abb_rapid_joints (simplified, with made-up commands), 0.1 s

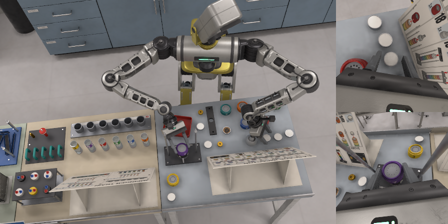R joints 85 53 -102 124 -153 44 69, 493 -97 84, 71 42 -57, 51 -86 0, 57. L joints 105 51 -127 125 63 -93 -32, 380 316 24, 19 54 -82, 95 -33 0, 56. Torso joints 310. Base. Camera 1126 25 1625, -47 -12 -88, -10 99 -8
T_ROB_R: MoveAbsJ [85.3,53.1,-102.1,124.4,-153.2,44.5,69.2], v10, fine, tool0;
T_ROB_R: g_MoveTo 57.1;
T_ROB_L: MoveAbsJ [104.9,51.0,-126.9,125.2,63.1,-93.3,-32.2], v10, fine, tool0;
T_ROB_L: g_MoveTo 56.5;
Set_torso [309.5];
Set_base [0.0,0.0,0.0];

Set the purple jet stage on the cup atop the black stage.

T_ROB_R: MoveAbsJ [84.3,53.0,-102.1,124.1,-154.3,44.3,69.5], v40, fine, tool0;
T_ROB_R: g_MoveTo 47.0;
T_ROB_L: MoveAbsJ [104.8,51.0,-127.0,125.1,63.0,-93.1,-32.1], v20, fine, tool0;
